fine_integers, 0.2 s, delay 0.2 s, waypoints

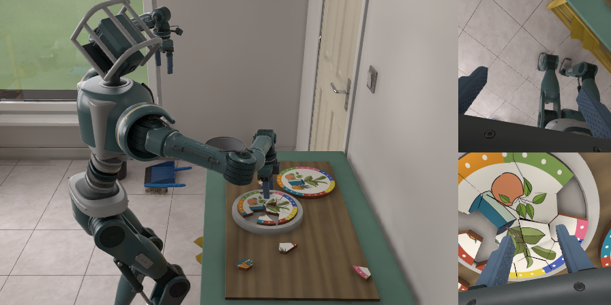R 462 -299 89, 7 -7 -100, 72 69 0, 52. L 329 301 399, 0 -1 -100, 0 -100 1, 110. Base. Camera -418 -1526 1033, 45 77 -47, 87 -50 1
46158,-29858,8918,12002,28021,-568,5178,32898,30071,39879,31334,-17,28,11000,0,0,0

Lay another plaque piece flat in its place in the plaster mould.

46630,-30534,6844,11739,27946,-162,4478,32889,30037,39810,31412,-6,17,11000,-2,-2,-1
